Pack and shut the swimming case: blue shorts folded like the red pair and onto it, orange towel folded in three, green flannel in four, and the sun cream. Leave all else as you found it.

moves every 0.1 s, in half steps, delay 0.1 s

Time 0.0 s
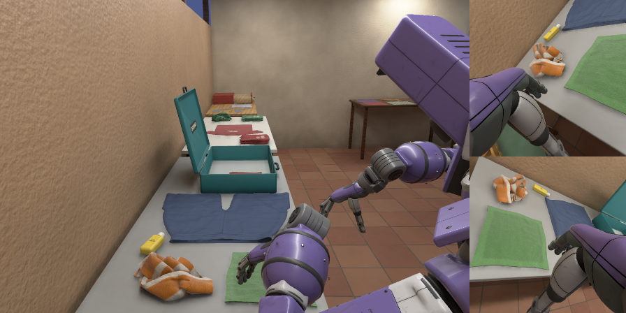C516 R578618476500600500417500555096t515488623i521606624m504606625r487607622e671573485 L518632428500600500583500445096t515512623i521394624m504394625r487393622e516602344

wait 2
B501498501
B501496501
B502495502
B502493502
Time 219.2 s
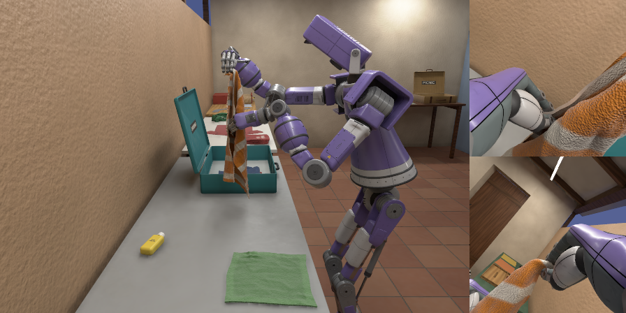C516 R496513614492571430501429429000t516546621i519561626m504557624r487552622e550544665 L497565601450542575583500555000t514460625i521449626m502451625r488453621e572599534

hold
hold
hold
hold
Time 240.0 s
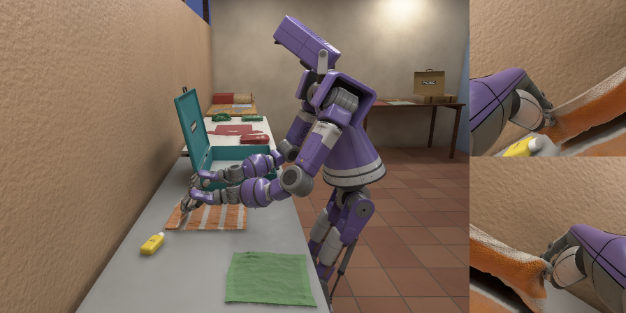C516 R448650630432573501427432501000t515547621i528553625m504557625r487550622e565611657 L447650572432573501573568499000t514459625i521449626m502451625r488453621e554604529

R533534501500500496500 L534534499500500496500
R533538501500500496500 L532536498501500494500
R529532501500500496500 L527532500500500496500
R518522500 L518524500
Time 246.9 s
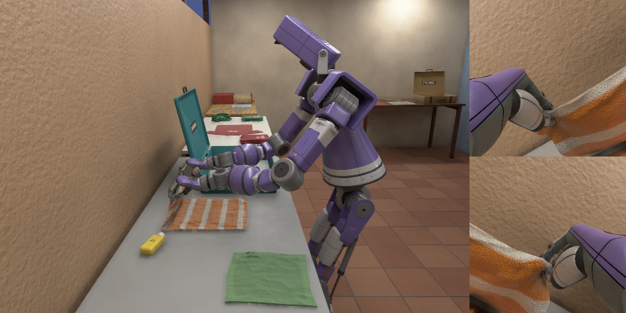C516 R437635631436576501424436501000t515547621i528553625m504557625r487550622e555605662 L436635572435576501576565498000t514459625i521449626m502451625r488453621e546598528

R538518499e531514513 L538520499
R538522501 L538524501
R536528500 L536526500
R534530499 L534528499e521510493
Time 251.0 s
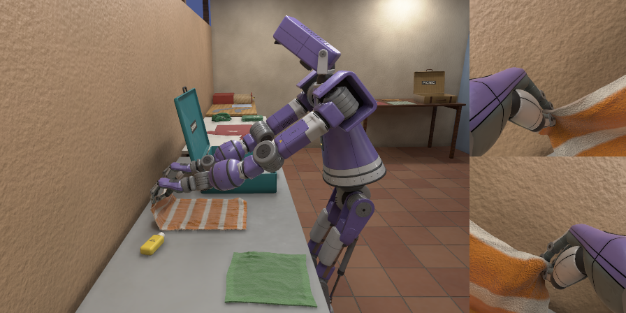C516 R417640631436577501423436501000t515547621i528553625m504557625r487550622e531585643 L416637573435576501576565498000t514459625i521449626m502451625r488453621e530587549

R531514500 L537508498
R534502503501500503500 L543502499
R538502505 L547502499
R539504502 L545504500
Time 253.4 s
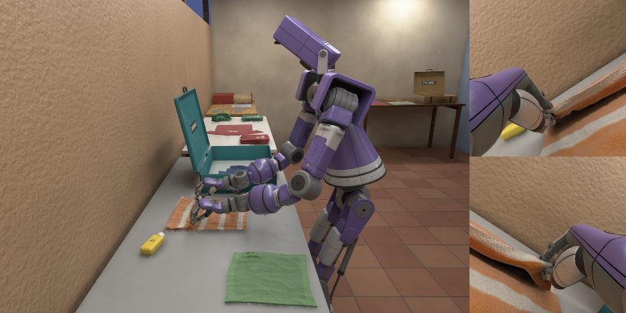C516 R455660630436576501424436502000t515547621i528553625m504557625r487550622e570613655 L456660572435576501576565498000t514459625i521449626m502451625r488453621e561608530

R525506499 L512506499
R525504499 L512506499
R524508501 L512508499
R522506500e516502512 L509506500
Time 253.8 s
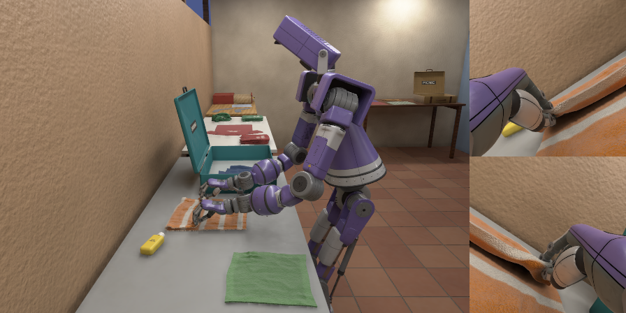C516 R460661630436577501423436502000t515547621i528553625m504557625r487550622e574614656 L458661572435576501576565498000t514459625i521449626m502451625r488453621e562609530

L505504498
R504500500 L503502499
hold
hold
Rm501489495 Lt506465481m503510494
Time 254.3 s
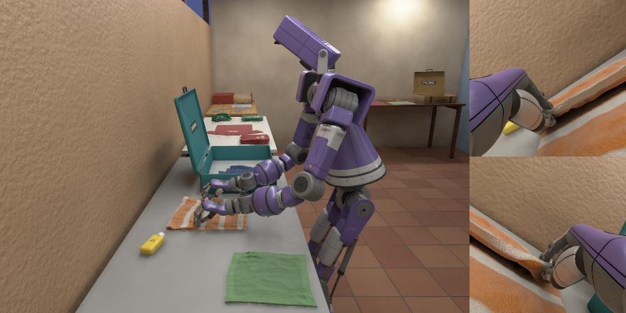C516 R462662630436577501423436502000t515547621i528553625m504557625r487550622e576615658 L459662572435576501576565498000t514459625i521449626m502451625r488453621e563609529

Rt503516492i492489494m501494496r500504500 Lt504475488i498515493m503505496r499495501
Rt501497500i493502499m500502499r500509500 Lt502496496i500495500m502493499r498488501
Rt500483503i495510500m500508500r501511500 Lt501511500i499487500m502486500r499483500
Rt501479503i498510500m500508500r500509500 Lt500514500i499485499m501485500r500487500
Rt501481503i498509500m500507500r500508500 Lt500515502i498488499m501488501r501492500
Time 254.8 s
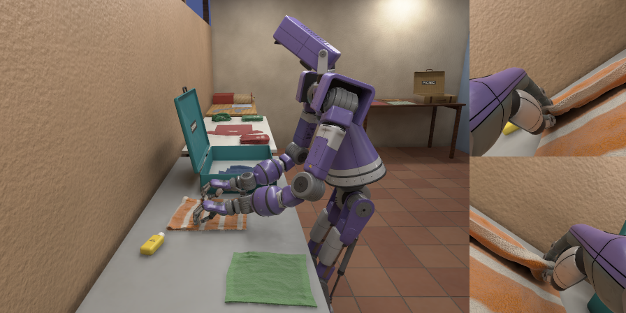C516 R462662630436577501423436502002t514543622i522559625m504560625r487558622e576615658 L459662572435576501576565498001t515460623i522444626m504444625r486442622e563609529

Rt500493501i499504500m500503500 Lt500506501i499495500m500496501
Ri499500500 Lt500501500r501498500
R503500499i500499500 L502500501i501501500m500501500
R513498500r500501500 L512498499
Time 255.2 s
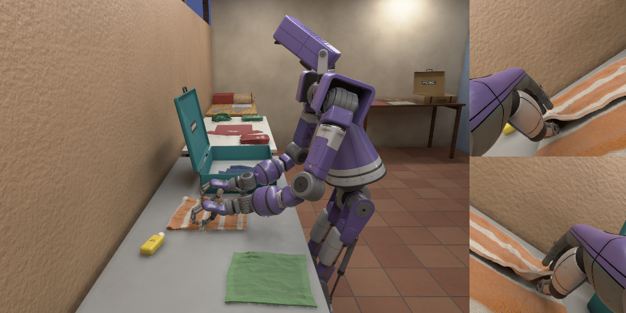C516 R462662630436577501423436502025t515527624i521566625m504566625r487566622e576615658 L459662572435576501576565498024t515473625i520433625m504434626r487434622e563609529

R524496501i500501500r500501500 L523494498t500501500m500499499r500499500
R529492501 L530490499i500499500
R529488501t500499500m500501500r500501500 L530488502t500502500r500499500
R527488500 L527488500t500501500
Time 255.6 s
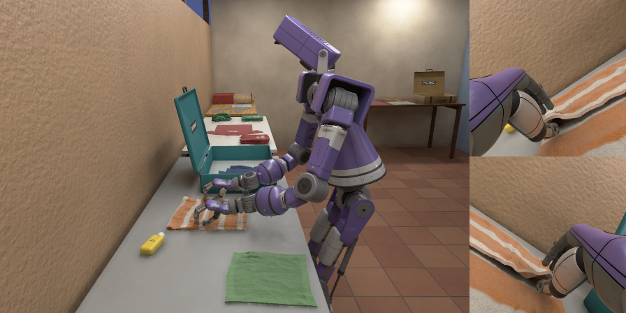C516 R467661630436577501423436502025t515527624i521567625m504566625r487567622e581615659 L463661572436576501576564498024t515473624i521434625m504433625r488433622e567610527

R528486498t500498500i500502500m500502500r500502500 L527486500501500498500t500502500i500498500m500498500r500498500
R528482498499500493500t500498500r500502500 L529482501499500493500
R530476497501500485500t500497500i500503500m500503500r500503500 L531478500498500486500t500503500i500497500m500497500r500497500
R531466495500500478500t500496500i500504500m500504500r500504500 L536466500500500478500t500504500i500496500m500496500r500496500e506484461
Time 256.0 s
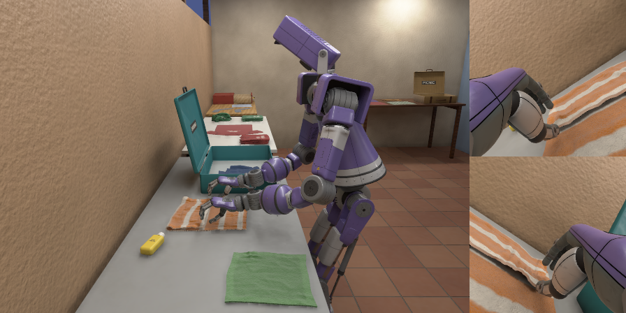C516 R473658630437578501422437502028t515525625i521568625m504568625r487569622e587616662 L470658572437578501578563498028t515475624i521432625m504432625r487431622e571610523

R534456494498500472500t500498500i500502500m500503500r500502500 L540456500501500471500t500503500i500497500m500497500e497478452
R536458491500500469500t500496500i500504500m500504500r500504500 L541456502500500469500t500504500i500496500m500496500r500496500e492478458
R540466491501500467500i500502500m500502500r500502500 L546464502500500469500e490480466
R542476492500500469500t500494500i500505500m500505500r500505500 L546476502500500469500t500505500i500495500m500495500r500495500
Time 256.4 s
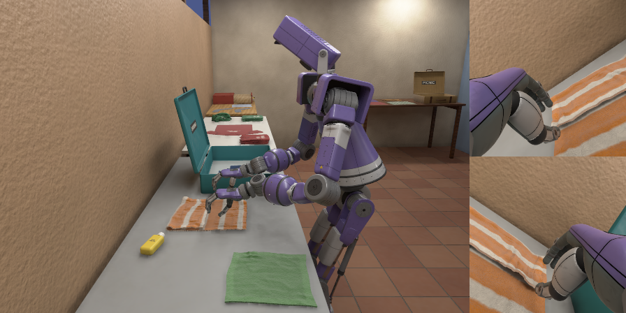C516 R481650629453588501412453502035t515522624i521572625m504572625r487572622e586613672 L479650572453588501588547498036t515478624i521428625m504428625r487427622e572607514

R544490493498498468500t500498500i500502500m500502500r500502500 L547492501500500469500t500503500i500498500m500498500r500498500
R546502493498498468500t500495500i500505500m500505500r500505500 L547502501500500469500t500505500i500495500m500495500r500495500
R545512495500500469500t500498500i500502500m500502500r500502500 L547512501500500469500t500503500i500498500m500498500r500498500
R545526495500500469500t500494500i500506500m500505500r500506500 L547524501498500468500t500505500i500495500m500495500r500495500
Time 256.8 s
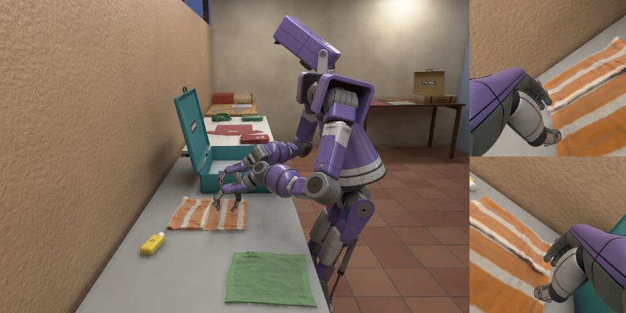C516 R491647627475597500403475502044t515517625i521576625m504576625r487577622e584611677 L490647572475597501597525498045t515483624i521423625m504423625r487423622e571604510

R544530497499500470500e496498505 L545532500499500470500
R527520500500500482500e496498505 L529520501500500482500
R509508500e497498501
L500500500
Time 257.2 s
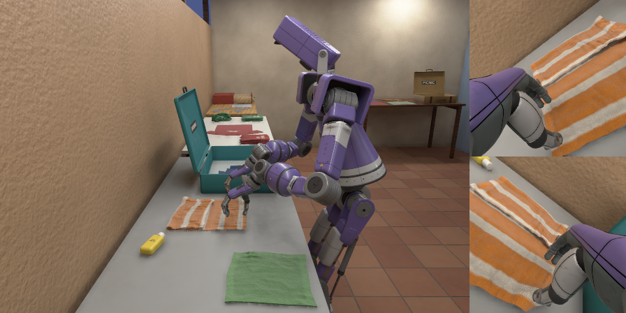C516 R500653626494600500400494502055t514512625i521582625m504581625r487582622e584611677 L499653572494600500600506498054t514487624i521419625m504419625r487418622e571604509

hold
hold
hold
R498498499
hold
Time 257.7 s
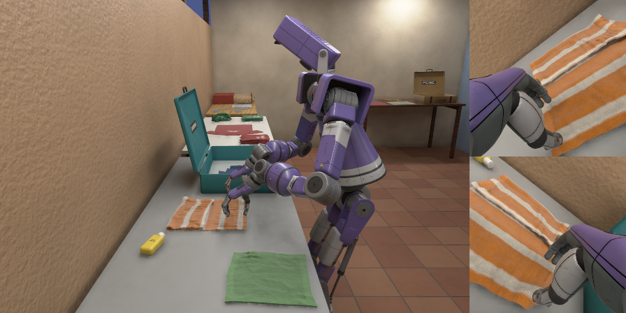C516 R501653626495600500400495502055t514512625i521582625m504581625r487582622e584610677 L499653572494600500600506498054t514488624i521419625m504418625r487418622e571603509

hold
hold
R499516493 L496516500
R498534486 L491532500
R498542486 L492542498
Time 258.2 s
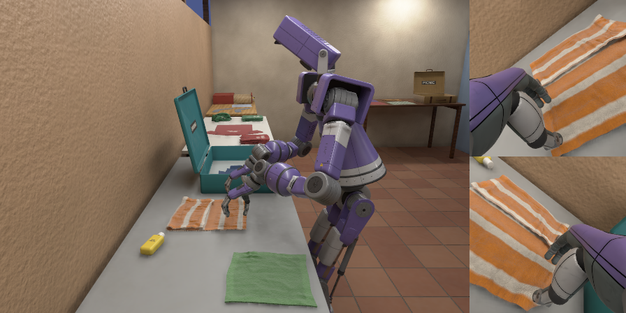C516 R500654626495600500400495502055t514512625i521582625m504581625r487582622e584611676 L499654572494600500600506498054t514488624i521418625m504418625r487418622e571604510

R498540490 L494540499
R500532496 L498532499e498502504
R501522498 L500524500
R500520500 L498520499
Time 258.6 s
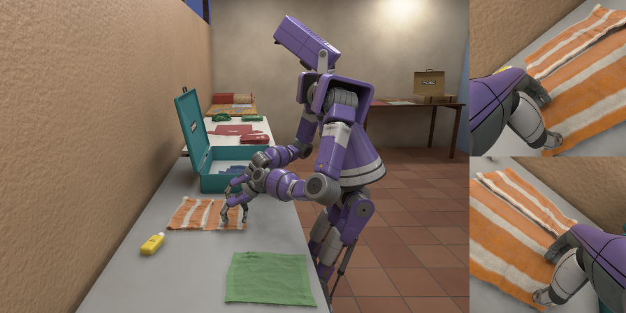C516 R500662624495600500400495502055t514512625i521582625m504581625r487582622e584612673 L498662572495600500600505498054t514488624i521418625m504418625r487418622e571605512

R500518500 L500518500
R500510500 L500512500
hold
Rt501501500 Lt501501500
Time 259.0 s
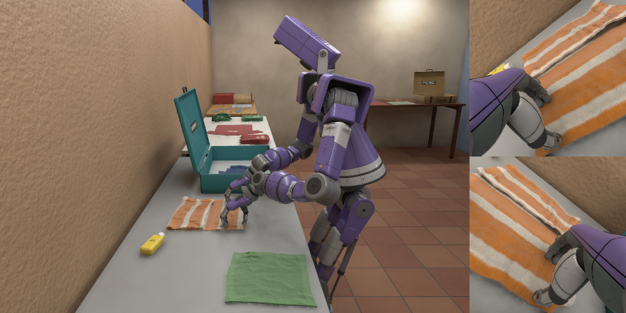C516 R500665623494600500400494502055t514511624i521582625m504581625r487582622e585612672 L498665572494600500600506498054t514488624i521418625m504418625r487418622e571605512

hold
R500504500t501503500i500498500m500499500r500498500 Lt501498500i500502500m500501500r500502500
Rt501506500i500497500r500494500 Lt501492500i500504500m500502500r500506500
R500504500501500503500t501501500i500499500r500499500 L501504498501500503500t502481498i499510499m500505499
R500504500500500504500t501501500i500499500m500499500r500496500 L501504498500500504500t503469494i499516498m500508499
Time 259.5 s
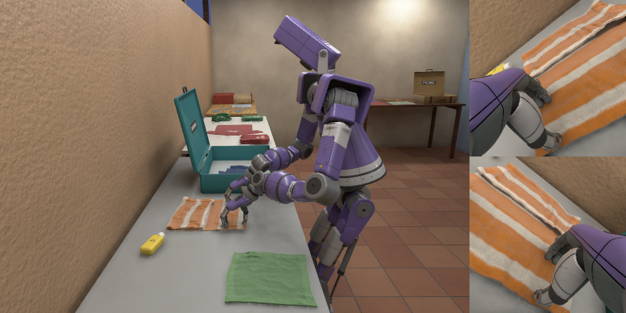C516 R500665623495600500400495502053t514512624i521580625m504581625r487580622e584613672 L498665572495600500600505498052t514487624i521420625m504419625r487420622e571605512

R500504500500500504500t501510499i500495500m500497500r500496500 L500504500500500504500t503466490i499519496m500511498r500504500
Rt501501500i500499500m500499500r500499500 L499502502500500504500t502476491i500516496m500511498r500506500
R502506501500502504500t501505500i500495500m500495500r500496500 L500500500500500504500t500493498i500508498m500509499r500509500
Rt501504500i500495500r500495500 L500500500500500504500t499503503i500503501m500504501r500508500
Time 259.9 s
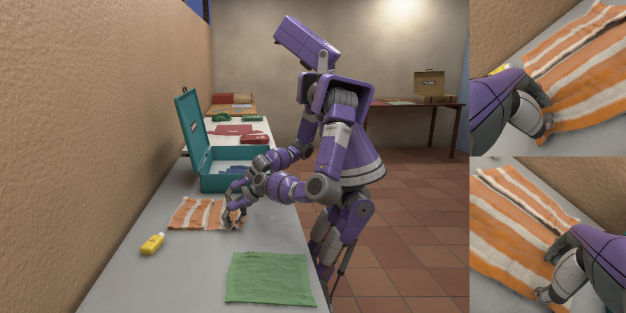C516 R500665623493600500400493501046t514517624i521577625m504579625r487576622e585613672 L498666572492600500600508498004t517454617i520438622m504431623r487427622e572606512

R502504501500500504500t501506500m500494500 Lt499507504i500501501r500507500
Rt501504500i500496500m500496500r500495500 L500500500501500503500t499507504m500501501r500505500
R499506502500500504500t501505500i500496500m500495500r500495500 L500500500500500504500t499506503r500504500
R500506500502500505500t500508500i500496500m500496500r500495500 Li500500501r500503500
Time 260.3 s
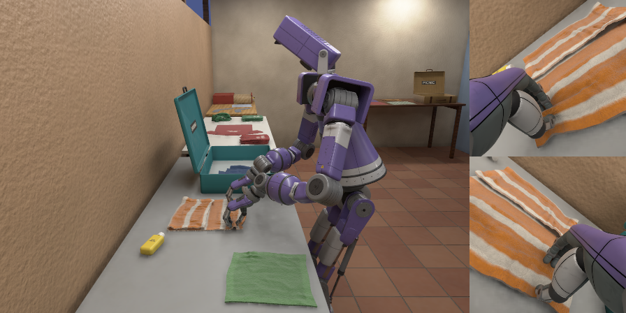C516 R500665623490600500400490502038t515520624i521572625m504573625r487571622e586613672 L498666572490599500599510498007t516459621i521439624m504435624r487436622e573606512

R502506501t500510500i500496500m500496500r500495500 L500500500499500502500
R502506501500500504500i500496500m500496500r500496500 L500502500501500503500t501493498i500505499m500503500r500502500
Rt500503500i500496500m500496500r500496500 L500502500500500504500t502484493i500511496m500507498
R499504502500500504500t500501501i500496500m500496500r500496500 Lt503476489i500515494m500509497r500502500
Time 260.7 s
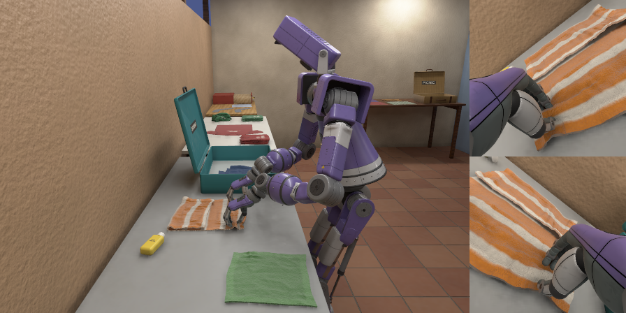C516 R500665623488599500401488502023t515529624i521567625m504568625r487565622e588613672 L498665572487599500599513498007t516461622i521440624m504436624r487439622e574606512

R499504502500500504500t500503501i500496500m500496500r500495500 L500500500501500503500t503478489i499514494
R502506501500500504500t500502501i500496500m500496500r500495500 L500500500501500503500i499515494m501506498r500502500
Rt500504500i500495500m500495500r500495500 L500500500500500504500t503478489i499516494
R499506502501500503500t500504500i500495500m500495500r500494500 Lm501507498r500502500
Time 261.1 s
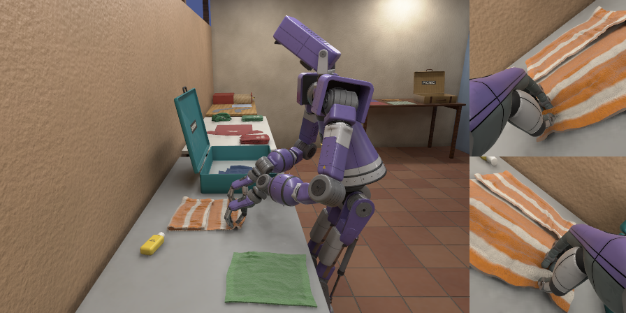C516 R500665623485599500401485502015t515532624i521562625m504563625r487559622e589613672 L498665572485599501599515498000t516456621i520441624m504441623r487441622e575606512

R499506502500502504500t501504500i500495500m500495500r500494500 L499502502499500502500i499517494
Rt500503500i500495500m500495500r500494500 L500502500499500502500t503477488i499518493m500508497r500502500
Rt500503500i500495500m500495500r500494500
Rt500504500i500494500m500495500r500495499 Li500518493m500508497r500502499
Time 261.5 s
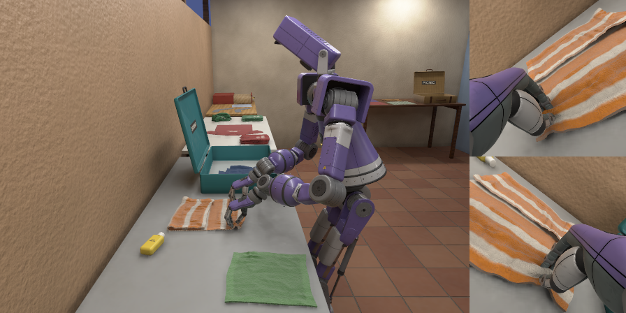C516 R500665623483598500402483502005t515537624i521556626m504557625r487552622e590613672 L498665572483599500598517498000t516456621i520441624m504442624r487443622e576607512

Ri500493499m500495500 Lt503476488
Rt500501500i500492498m500494500 Li499519493
Ri500495498m500493499 Lt502475487m500508497r500501500
Rt501508498i500493498m500497498 Lm500508497
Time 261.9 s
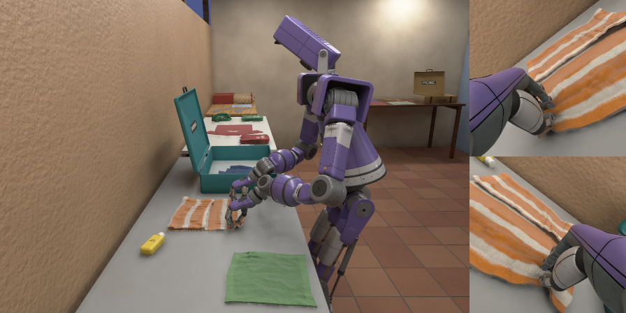C516 R500665623482598500402482502002t515536625i521553626m504553627r487547621e590613672 L498665572483598500598517498000t518456622i523441625m504443624r487445621e576607512

Rt502522492i499487495m501494496 Li496520492m501509497r500502500
Rt504534484i498480491m501491494 Lt501474486
R502504501501500498500t504530486i497483492m501492495r500501501
R499498502502500496500t502516494i498495497m500500498r500507501 Lt503473486i500521491
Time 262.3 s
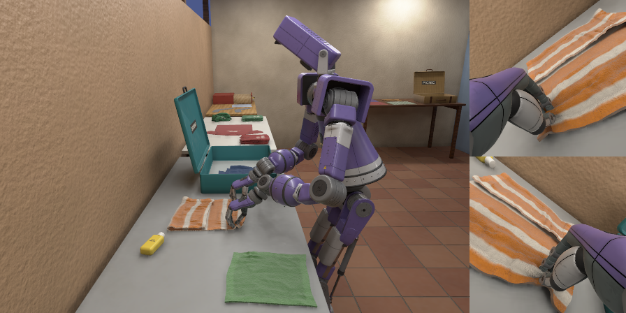C516 R500665623482598500402482502000t514537625i522551626m504551625r487547621e590613672 L498665572483598500598517498000t517456622i519442625m504444624r487447621e576607512

R498494504500500496500t501504499i499502499m501504500r500509500
R496490503500500496500t501492500i499513500m500511500r500514500 Lr500501500
R496486505500500496500t502496500i500505499m500505500r500506500 Lm501508496
R494486508499500493500t501490500i500509499m500509500r500508500
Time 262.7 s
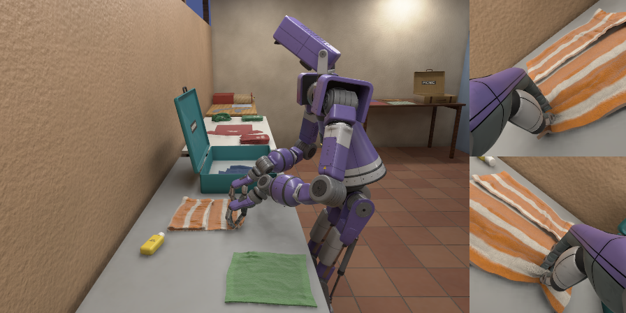C516 R500664624485599500401485502003t514538624i521557626m504556625r487557622e589613673 L498665572483598500598517498000t516456622i517441625m504444624r487447621e576607512

R492488512500500491500t500497500i500502499m500503500r500503500
R493490514t500492500i500507500m500507500r500508500e480490517
R493490514501500494500t500496500i500504500m500504500r500504500e483490516
R493492514501500494500t500491500i500508500m500508500r500509500 L500502500
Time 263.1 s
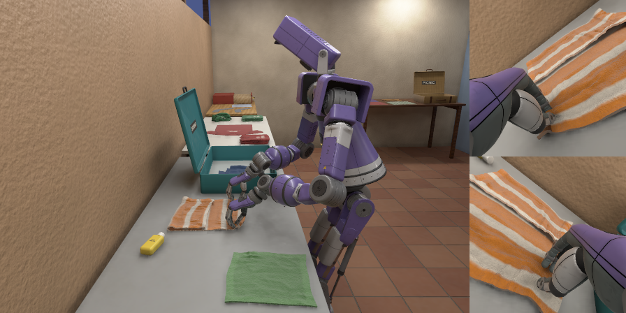C516 R499661626490599500401490502019t515530624i521564625m504564625r487564622e585612675 L498665572483598500598517498000t516456622i517441625m504444624r487448621e576607512

R493492514500500496500t500496500i500504500m500504500r500504500
R494494517500500496500t500492500i500508500m500508500r500508500
R496494513500500496500t500488500i500511500m500511500r500511500
R497498505t500486500i500513500m500513500r500513500
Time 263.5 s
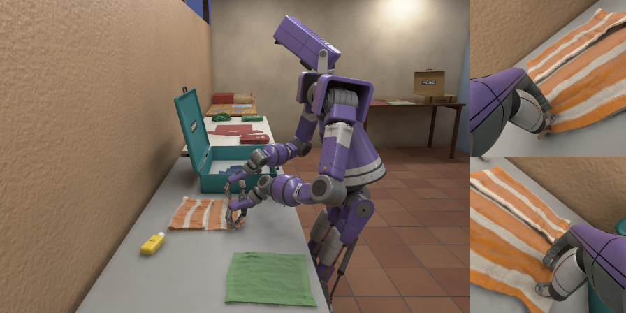C516 R497659629494600500400494502034t515523624i521572625m504572625r487572622e583610677 L498665572483599500598517498000t516455622i517441625m504444624r487448621e576606512

hold
hold
hold
R502510501
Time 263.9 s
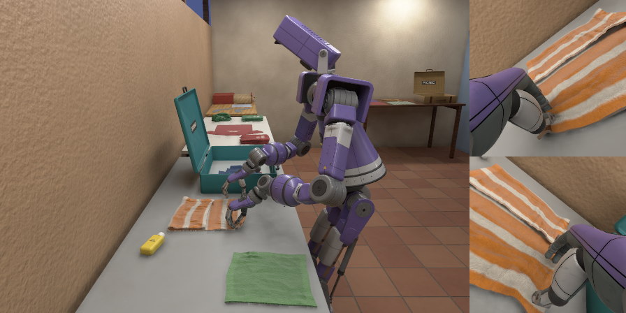C516 R497659630495600500400495502060t515509624i521584625m504584625r487585622e583610678 L498665572483599500598517498000t516455622i517441625m504444624r487448621e576607512

R503518499
R504522497
R504522497
R503522499
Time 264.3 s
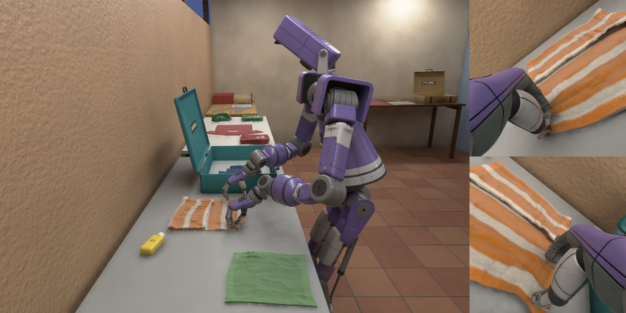C516 R497661630495600500400495502061t515509624i521585625m504584625r487585622e583610677 L498665572483599500598517498000t516455622i517441625m504444624r487448621e576607512

R503520499
R503512499
R502506501
hold
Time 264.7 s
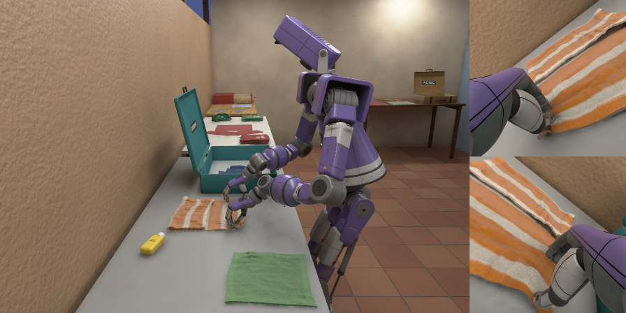C516 R498665630495600500400495502060t514509624i521585625m504584625r487585622e584611676 L498665572483598500598517498000t516455622i517441625m504444624r487448621e576606512

hold
R499506502499500502500t501505500i500498500m500499500r500495500
Rt501513500i500493500m500497500r500494500
R499506502500500504500t502525497i500487499m500494499
Rt503536492i499481497m500490498r500497500
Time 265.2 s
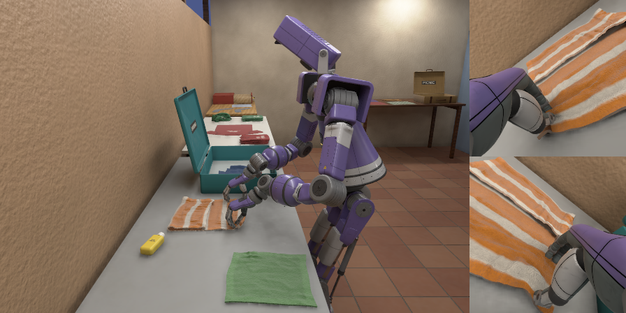C516 R498665630495600500400495502052t515514624i521580625m504583625r487580622e584611676 L498665572483598500598517498000t516455622i517441625m504444624r487448621e576607512

R497506501500500504500t503533490i499481496m500488498r500495500
R497502501500500504500t502520494i500486498m500488499r500492500
R498500499500500504500t500504500i500494500r500490500
R498500499t499498502i500497500r500492500
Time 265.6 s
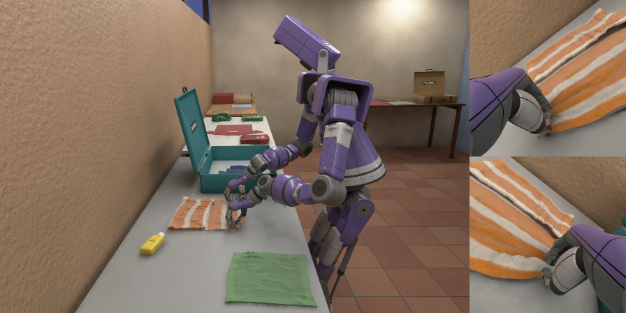C516 R498666630492600500400492502005t517546617i521563623m504569623r487573622e585611676 L498665572483599500598517498000t516455622i517441625m504444624r487448621e576607512

R497500501501500503500t499493503i500500501m500500501r500496500
R497500501501500503500t498487505i500503501m500501502
R498502499500500504500t498483505i500506502r500501500
Rt499489503i500503501r500499500
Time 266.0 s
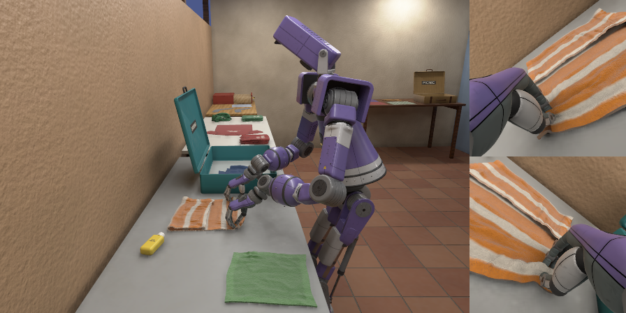C516 R497666630490599500401490502011t516539621i521563624m504567624r487568622e586611676 L498665572483599500598517498000t516455622i517441625m504444624r487448621e576607512

R500502500501500503500t500497501r500495500
R499504502t501506499i500495499m500498499
R499504502501500503500t502518495i500489497m500495498
Rt503527488i500484494m501492497
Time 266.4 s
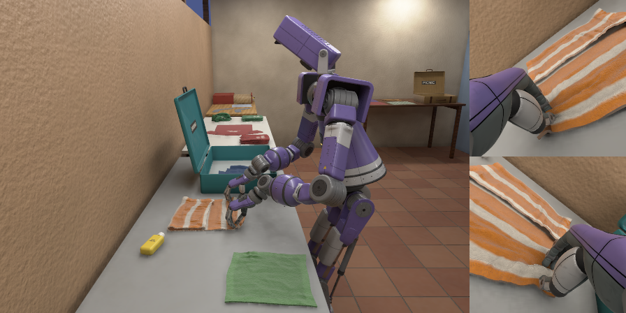C516 R497665630487599500401487502014t516537622i521564624m504567624r487563622e586611676 L498665572483599500598517498000t516455622i517441625m504444624r487448621e576607512

R498502499500500504500t503523489i500486495m501492498r500499500
Rt502520490i499486495r500498500
R498500499499500502500t502520490m500496499
R497500501499500502500t502521490i499484495m500495499r500497500
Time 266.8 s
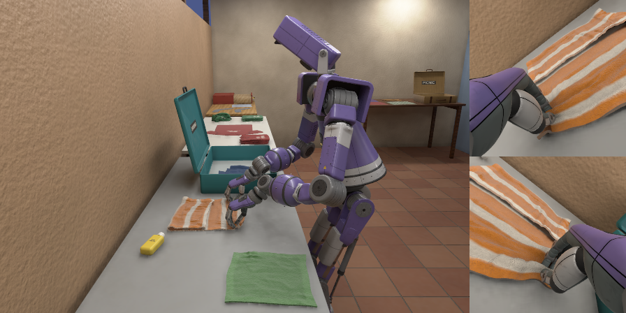C516 R496666630485599500401485502001t516545620i521561624m505561623r487562622e587612675 L498665572483599500598517498000t516455622i517441625m504444624r487448621e576607512

R497502501501500503500i500483494
R497502501501500503500t503521489i500482494m500494498r500498500
Rt503522488i499481493m500493497r500498500
hold
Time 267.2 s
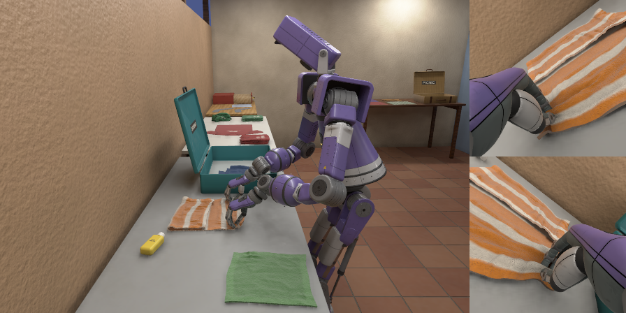C516 R496666630483599500401483502000t517545621i522561625m504560624r487558622e587612675 L498665572483599500598517498000t516455622i517441625m504444624r487448621e576607512

Rr500498500
Rt503523488
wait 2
R500492500i498480493m500493498 L497492501
R500482500 L496484500
R500478500m500492497r500499500 L494478499
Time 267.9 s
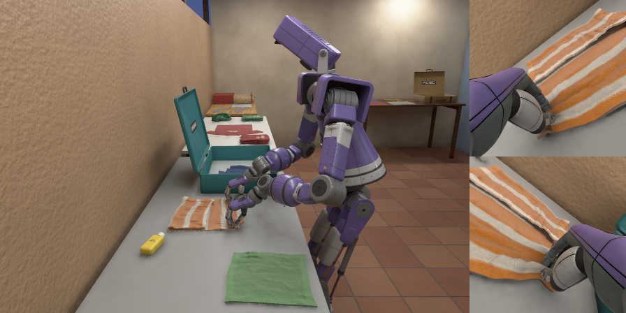C516 R496665630483599500401483502000t516545621i521561625m504560624r487557622e587612675 L498665572483599500599517498000t517456622i517441625m504444624r487448621e576606512

R498476499t503525487i499479492r500498500 L493476501
R496474500m501492497 L491474500
R493472501 L487472500501500498500
R491472500499500497500i499479491 L484472501
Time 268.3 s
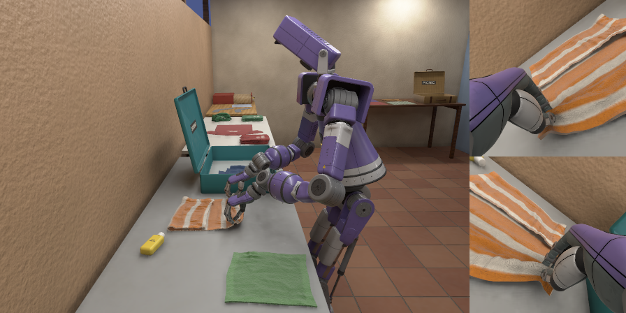C516 R495660630483599500401483502000t516545621i521561626m504559624r487555622e587611676 L496660572483599500599517498000t517456622i517441625m504444624r487448621e574606511

R487472500t504526486r500499500e478494509 L480470499499500497500
R484472501500500496500 L478470500499500497500
R482474500i501478491 L476470499500500496500
R478474500500500496500 L473472500e469488500
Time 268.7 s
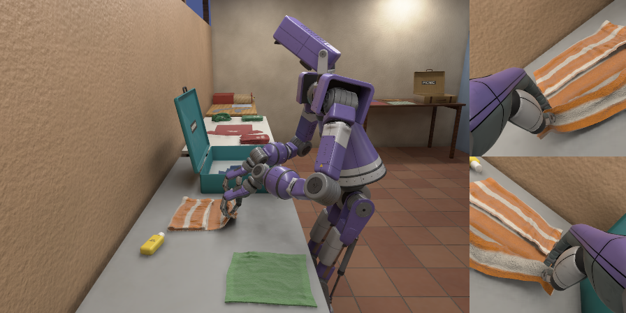C516 R493654630485599500401485502000t515545622i519561626m504559624r487554622e583610678 L492654572485599500599515498000t517456622i517441625m504444624r487448621e570604511

R473476500500500496500m500491496 L470474501500500496500
R469476500501500494500 L464474500501500494500
R466478501501500494500 L462476501499500493500
R462478501499500493500 L459476502499500493500
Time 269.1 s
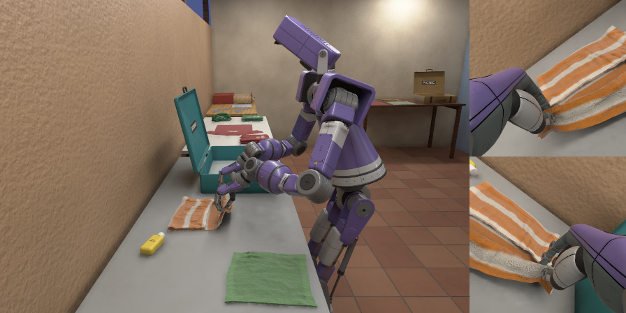C516 R488649630488599500401488502000t516546621i525559625m504559625r487554622e576609677 L487648572488599500599512498000t517456622i517441625m504444624r487448621e564602512

R460480500499500493500r500499500 L457480501501500494500
R458484499500500496500 L455482500501500494500
R458486499500500496500 L455484500501500494500
R455490500499500493500 L455490500499500493500
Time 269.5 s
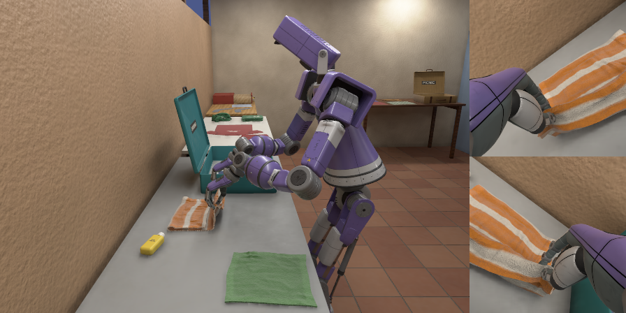C516 R479645630493600500400493502000t516546621i525558625m503559625r487554622e567607675 L477643572493600500600507498000t517456622i517441625m504444624r487448621e556600515

R457496501500500491500 L455496500499500493500
R457502501500500491500 L454500502500500491500
R457506501500500491500 L453506499500498491500m500508496
R457510501500500491500 L455510500500500491500
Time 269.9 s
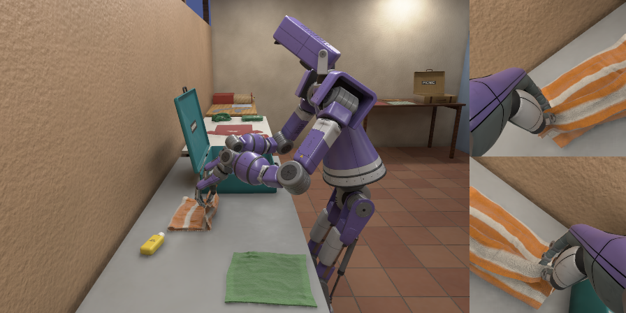C516 R470644630499600500400499502000t516546621i525558625m503559625r487553622e558604671 L467642573500600500600500498000t517456622i517441625m504444624r487448621e548597520

R457512501500500491500 L455514500500500491500
R460516500501500489500 L455518500501500489500
R460520500499500488500 L457520501501500489500
R464522500499500488500 L462522499498500490500
